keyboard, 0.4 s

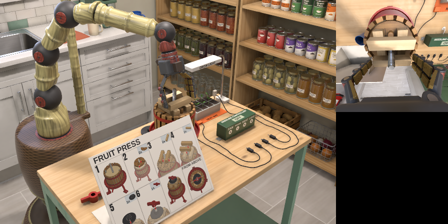R 39 688 1281, 20 95 -23, 77 0 64, 122. Base. Camera 948, 0 50 87, 100 1 0

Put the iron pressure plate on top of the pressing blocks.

> a3 r25 w3
